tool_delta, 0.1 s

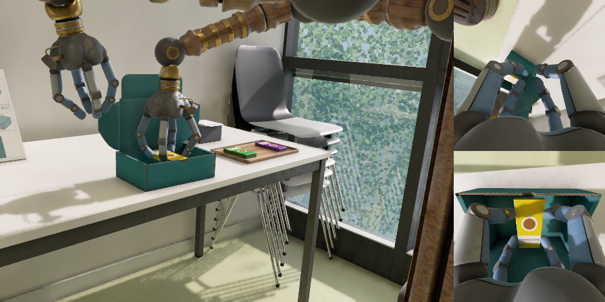R -151 314 1179, 1 100 -1, -100 1 4, 78, tips 0 -49 178, 48 1 178, 1 48 178, -48 -1 178. L -315 173 1022, 19 96 18, -81 26 -52, 36, tips 0 28 179, 28 0 179, 0 -28 179, -27 0 179. Base. Camera 1128, 2 24 97, 100 -6 0

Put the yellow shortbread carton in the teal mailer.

R498502537500500500485t500507498i490492497m492492498r510506497 L500500500500500500501t500500500i500500500m500500500r500500500 B500500500
